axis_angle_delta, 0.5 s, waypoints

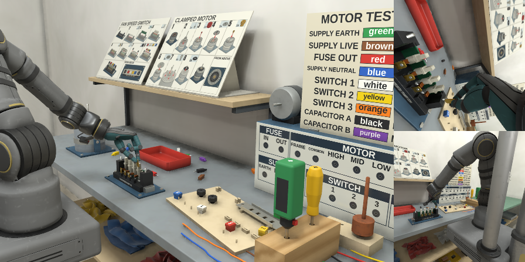R 397 131 105, 21 -50 -84, 95 -9 29, 0, tips 12 34 104, 14 44 105, 5 37 56. Base. Camera -135 -810 442, 61 76 -23, 78 -63 0

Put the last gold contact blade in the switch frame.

position: -0.5 2.6 -3.6; rotation: 0.23 -0.86 0.45 1.3; thumb: 0.1 0.5 -0.2; index: 0.1 -0.5 -0.2; middle: 0.0 0.0 0.0
base: 0.0 0.0 0.0
